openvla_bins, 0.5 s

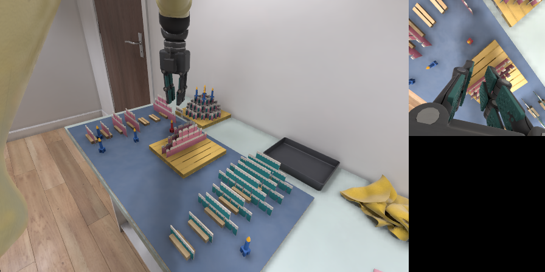R -96 -130 670, -6 85 52, 97 18 -18, 22. Camera 1229, 6 -85 -53

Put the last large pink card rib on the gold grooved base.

111 103 167 131 69 91 50
